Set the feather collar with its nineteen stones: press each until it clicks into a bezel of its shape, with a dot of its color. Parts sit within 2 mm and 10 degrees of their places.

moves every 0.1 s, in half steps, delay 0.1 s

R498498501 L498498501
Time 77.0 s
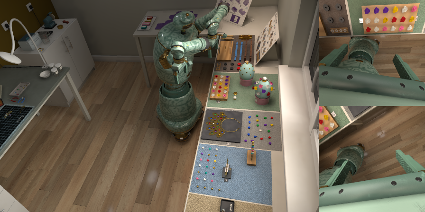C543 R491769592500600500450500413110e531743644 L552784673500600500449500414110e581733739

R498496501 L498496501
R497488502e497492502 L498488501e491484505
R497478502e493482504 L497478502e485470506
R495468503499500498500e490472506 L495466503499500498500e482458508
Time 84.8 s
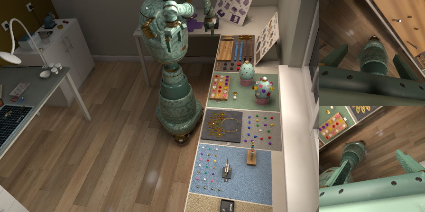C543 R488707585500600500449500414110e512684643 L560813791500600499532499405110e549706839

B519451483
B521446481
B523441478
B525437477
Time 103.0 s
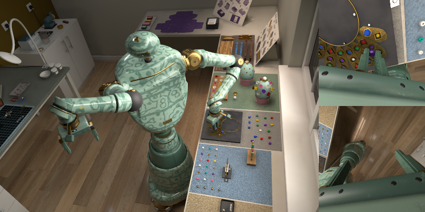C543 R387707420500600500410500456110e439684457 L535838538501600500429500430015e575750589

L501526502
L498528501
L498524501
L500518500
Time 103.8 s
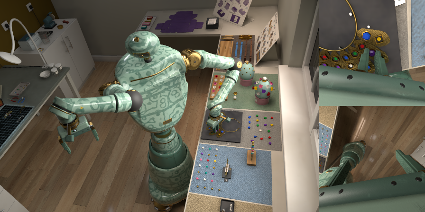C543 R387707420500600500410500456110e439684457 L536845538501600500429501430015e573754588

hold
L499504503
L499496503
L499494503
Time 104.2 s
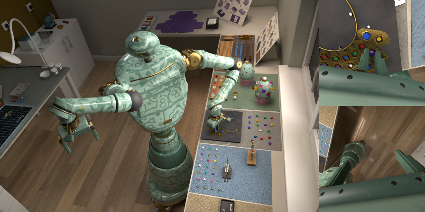C543 R387707420500600500410500456110e439685457 L536845538501600500429500430015e573754589

hold
hold
L498494501500500500510
L498494501501500502504
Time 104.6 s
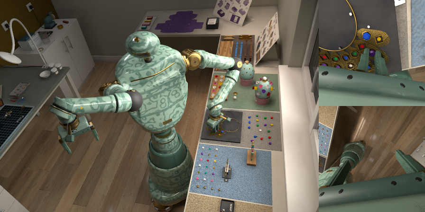C543 R387707420500600500410500456110e439684457 L536845538501600500429500430016e573754589

L501494502
L500488500
L503476501
L516474500
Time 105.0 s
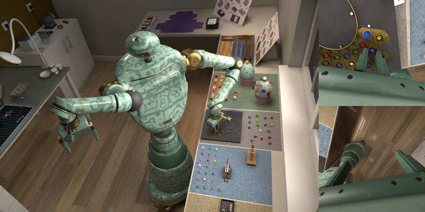C543 R387707420500600500410500456110e439684457 L535843538500600500429500430019e573753589

L536478502499500498509
L567484507
L596486508500500500500
L617490510
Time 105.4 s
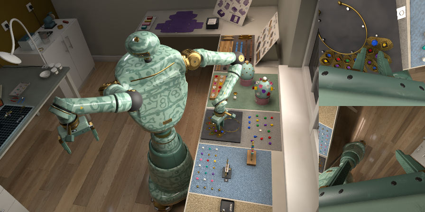C543 R387707420500600500410500456110e439684457 L545838539501600500429500430028e576745591

L624494510
L627500511
L627504511
L626508509
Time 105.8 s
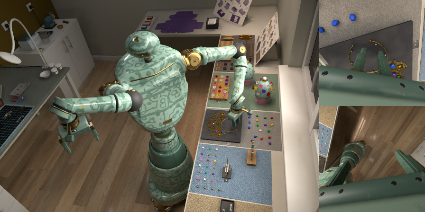C543 R387707420500600500410500456110e439684457 L568838541500600500429500430028e579734594

L624512510
L613516510
L597518507
L569520506
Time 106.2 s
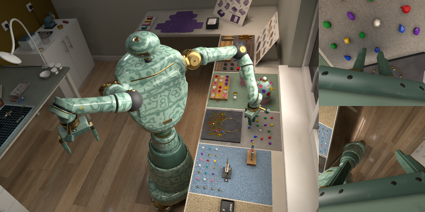C543 R387707420500600500410500456110e439684457 L596840543500600500429500429028e579734593

L543520505
L520514502
hold
hold
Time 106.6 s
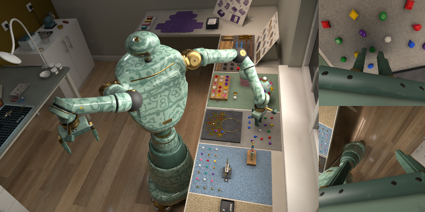C543 R387707420500600500410500456110e439684457 L604844544500600500429500430028e579739590

hold
hold
L498508501
L498516501
L498520501
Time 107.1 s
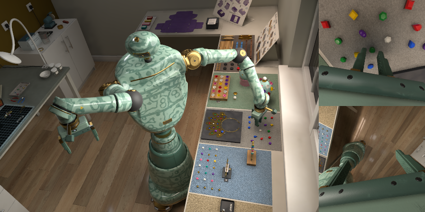C543 R387707420500600500410500456110e439684457 L604844544501600500429500430028e579739590

L500516500
hold
L500504500
hold
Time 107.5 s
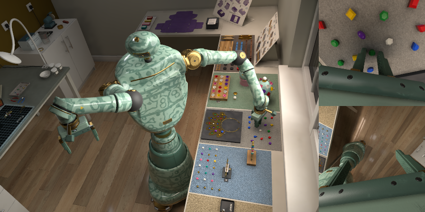C543 R387707420500600500410500456110e439684457 L604848544500600500429500430028e578742589

L498500501500500500473
hold
hold
L500498500
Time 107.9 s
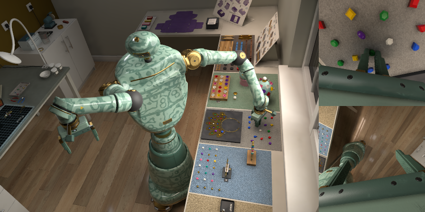C543 R387707420500600500410500456110e439684457 L604848544501600500429500430015e578742589

L500492500
L500480500
L492472502
L478472506
L454472513
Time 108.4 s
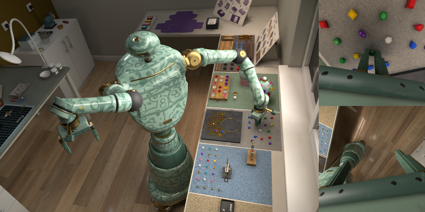C543 R387707420500600500410500456110e439684457 L603845544501600500429500430015e578739590

L426472520
L405472528
L391476532
L388478531
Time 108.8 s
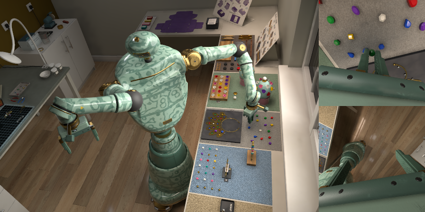C543 R387707420500600500410500456110e439684457 L590839548501600500429501430015e579730595

L387482532
L388488531
L388492534
L395498530
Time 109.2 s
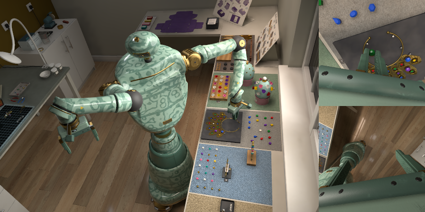C543 R387707420500600500410500456110e439684457 L567836554501600500429500430015e578724598

L406502526
L426508520
L451512515
L471512510
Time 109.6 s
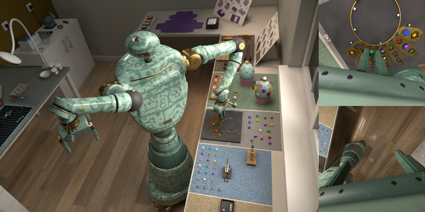C543 R387707420500600500410500456110e439684457 L549836559501600500429500430015e578728598

hold
L497502499
hold
hold
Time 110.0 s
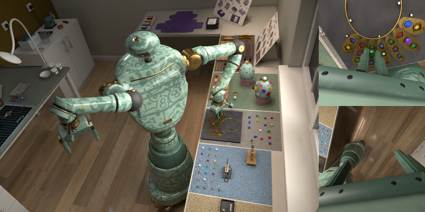C543 R387707420500600500410500456110e439684457 L544838561500600500429500430015e577731598

L501514502
L500526500
L500528500
L500522500
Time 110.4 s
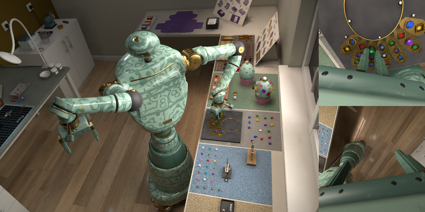C543 R387707420500600500410500456110e439684457 L544840560500600500429500430015e577733598

L498520501
L498516501
L501514502e502508492
L500514500
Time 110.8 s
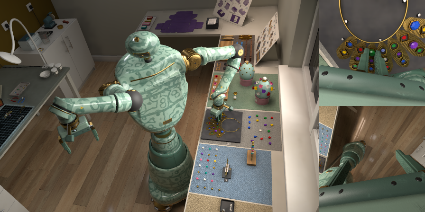C543 R387707420500600500410500456110e439684457 L544845560500600500429500430015e576737598

L500514500
L500512500
L500506500
L500498500
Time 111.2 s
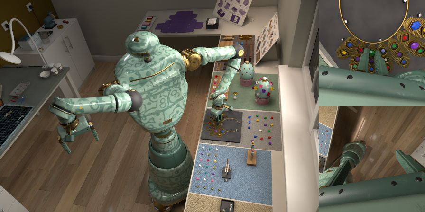C543 R387707420500600500410500456110e439684457 L544845561501600500429500430015e577737597

L500496500
hold
hold
L500496500500500500510
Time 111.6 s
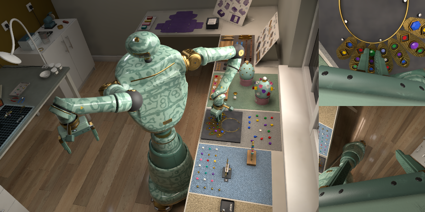C543 R387707420500600500410500456110e439684457 L544845561500600500429500430015e577736597

L500496500500500500504
hold
hold
L500498500
L500488500
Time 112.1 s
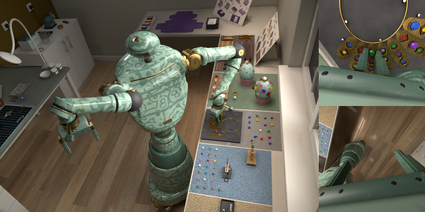C543 R387707420500600500410500456110e439684457 L544844560500600500429500430019e577736597

L503476501
L515474502
L532478502500500500508
L563484504500502500500
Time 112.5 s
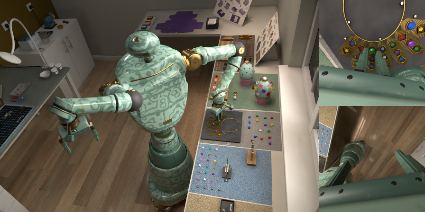C543 R387707420500600500410500456110e439684457 L545841561500600500429500430019e577732598

L592486506500504500500
L609490508500504500500
L616494508500504500500
L619500509500504500500
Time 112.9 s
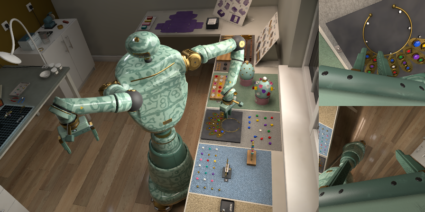C543 R387707420500600500410500456110e439684457 L562838562500600500427500431027e578723599

L621504508500506500500
L619508509
L616512508500504500500
L607516509500504500500
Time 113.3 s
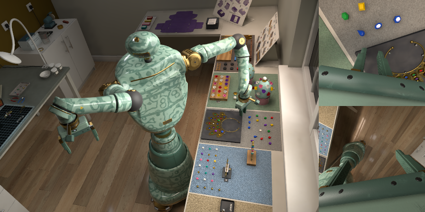C543 R387707420500600500410500456110e439684457 L587839563500600500425500433027e578720599

L592518506500506500500
L566520505
L540520504
L516512504
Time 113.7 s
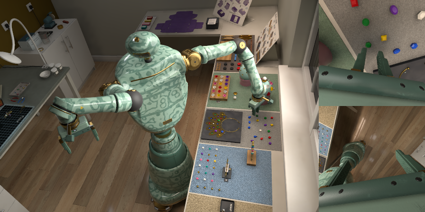C543 R387707420500600500410500456110e439684457 L606842565500600500424500435027e579728596

L504504502
hold
hold
hold
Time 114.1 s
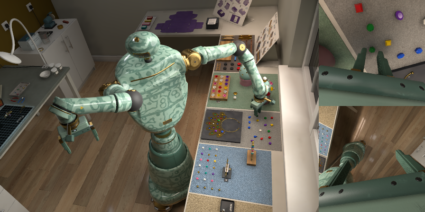C543 R387707420500600500410500456110e439684457 L608844565500600500424500436027e579730596

hold
L500508500499502498500
L500518500
L500520500
L499516498
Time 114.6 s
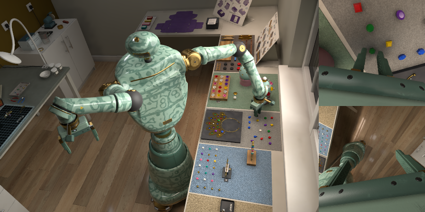C543 R387707420500600500410500456110e439684457 L608846565501600500423500436027e578732595

L500508500
L498504501500500500474
hold
hold
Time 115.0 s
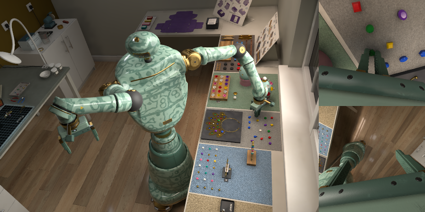C543 R387707420500600500410500456110e439684457 L609848565501600500423500436014e578734595

hold
L500498500
L500488500
L497476499
L483470503
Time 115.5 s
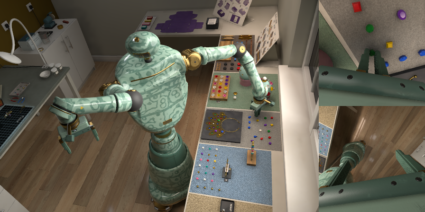C543 R387707420500600500410500456110e439684457 L608847565501600500423500436014e578733595

L465470507500498500500
L431472513
L404472518500496500500
L382474521
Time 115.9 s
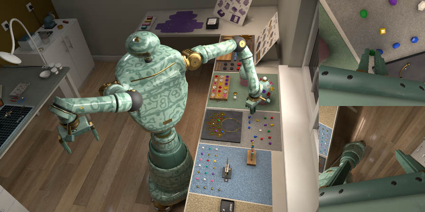C543 R387707420500600500410500456110e439684457 L598841567501600500424501435014e579724598

L376476522499496503500
L373480522499494503500
L372486523
L372490520500494500500
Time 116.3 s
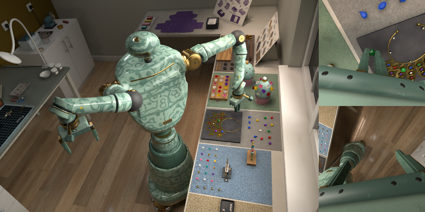C543 R387707420500600500410500456110e439684457 L573836571501600500426500433014e578715600

L375494521500494500500
L387500518
L404506518500496500500
L430512511
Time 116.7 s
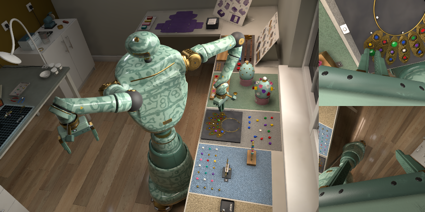C543 R387707420500600500410500456110e439684457 L548836575501600500428500431014e577718601

L456514508499498503500
L480510505
hold
L500500500
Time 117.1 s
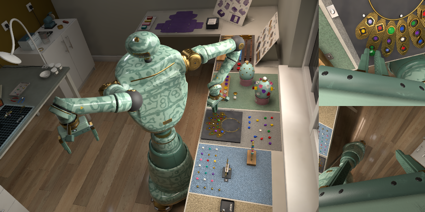C543 R387707420500600500410500456110e439684457 L540838577500600499429499430014e577725601

hold
L500502500
L500512500501498497500
L500524500
L500528500
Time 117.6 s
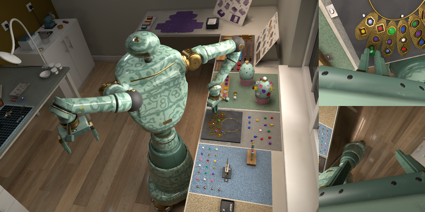C543 R387707420500600500410500456110e439684457 L540839577500600500429500430014e577726600

L500524500
L500518500
L500516500
L500514500
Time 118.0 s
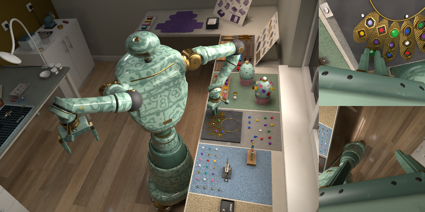C543 R387707420500600500410500456110e439684457 L540844576501600500429501429014e577731600

L500514500
L500514500
hold
L500506500
L500498500
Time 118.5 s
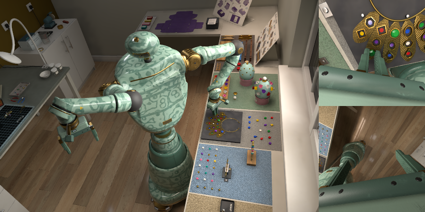C543 R387707420500600500410500456110e439684457 L540845576501600500429501429014e577732600

hold
hold
hold
hold
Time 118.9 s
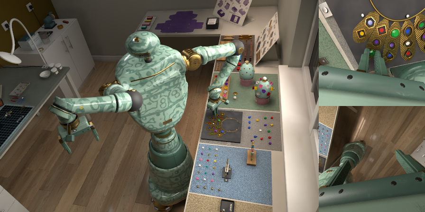C543 R387707420500600500410500456110e439684457 L540845576501600500429501429014e577732600

L500496500500500500510
L500496500500500500504
L500496500
L500488500
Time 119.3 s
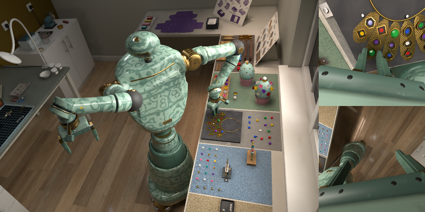C543 R387707420500600500410500456110e439684457 L540844576501600500429501429018e577731600

L502476499
L512474493500502500500
L524478481500504500509
L549484464500506500500
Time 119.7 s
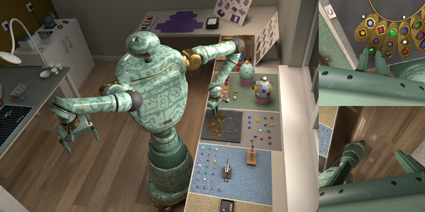C543 R387707420500600500410500456110e439684457 L541841576501600500429501430018e577727600

L570488449500508500500
L583492439498510501500
L588494436500510500500
L590498435500510500500
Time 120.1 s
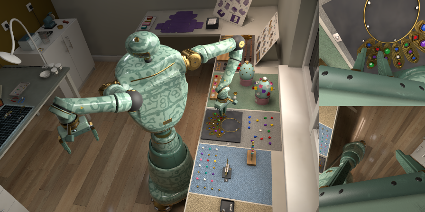C543 R387707420500600500410500456110e439684457 L554838566501600500425500434027e578723599

L590504435500510500500
L591510434500512500500
L590512435500512500500
L581516440500510500500
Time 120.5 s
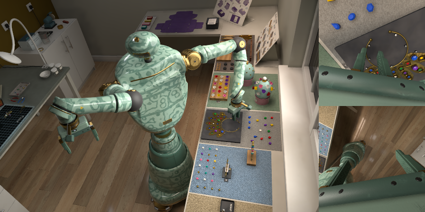C543 R387707420500600500410500456110e439684457 L573839553500600500420500439027e579726597

L568518450500508500500
L549520464500506500500e503534473
L531520477499504498500e503522477
L514512489
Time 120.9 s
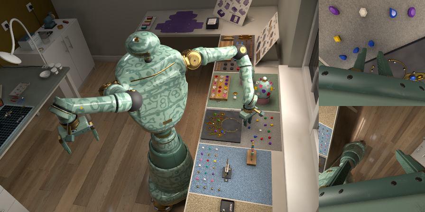C543 R387707420500600500410500456110e439684457 L587842543500600500417500444027e579735592

hold
hold
hold
hold
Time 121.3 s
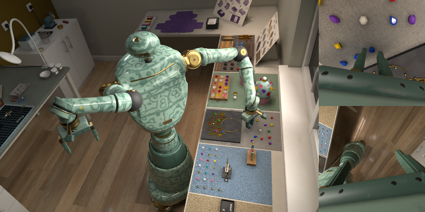C543 R387707420500600500410500456110e439684457 L590844541500600500417500445027e580736590

L501510502
L499518503
L498520501500502500500
L500514500
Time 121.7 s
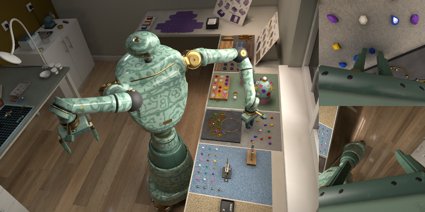C543 R387707420500600500410500456110e439684457 L590846541500600500417500445027e579737589

L500508500
L500504500
hold
hold
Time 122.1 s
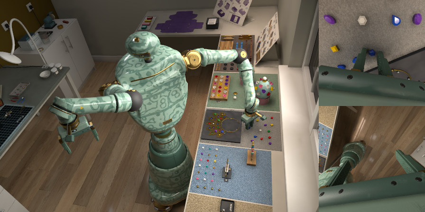C543 R387707420500600500410500456110e439684457 L590848541501600500416500446027e579739589

L500500500500500500473
hold
hold
hold
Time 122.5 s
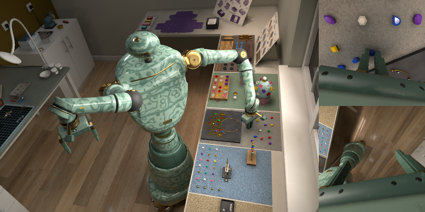C543 R387707420500600500410500456110e439684457 L590848541501600500416500446014e579739589

L498496501
L498486501
L498476501
L491470508500498500500
L478470518500496500500
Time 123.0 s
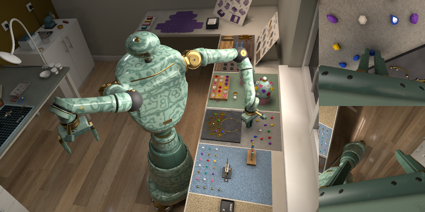C543 R387707420500600500410500456110e439684457 L589845541501600500416500445014e579737589

L456472535500492500500
L437472551500490500500
L426472560501488502500
L421476563501486502500
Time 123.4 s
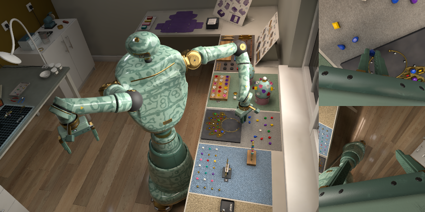C543 R387707420500600500410500456110e439684457 L580839549501600500419501441014e579729595

L419482564501486502500
L419488564498488501500
L428494559498488501500
L438500548500488500500
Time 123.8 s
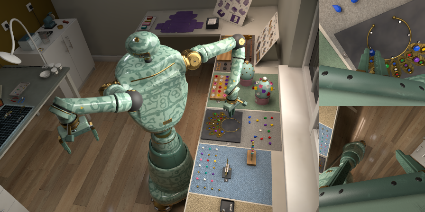C543 R387707420500600500410500456110e439684457 L565836560501600500425500434014e578721599

L456508535
L473512521501496502500
L487510510
hold
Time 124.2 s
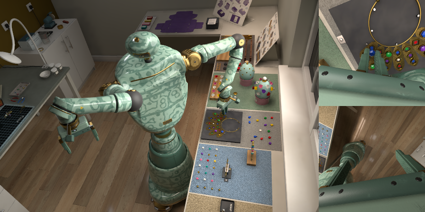C543 R387707420500600500410500456110e439684457 L555837568500600500429500430014e578721600

hold
hold
L501514502
L501526502
L498528501
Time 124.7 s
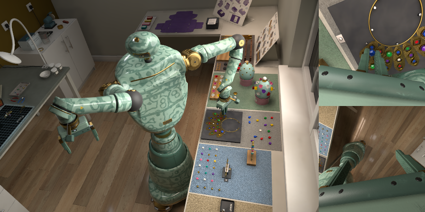C543 R387707420500600500410500456110e439684457 L555839569500600500429500430014e578722600

L500522500499500498500
L500518500
L500516500
L500514500
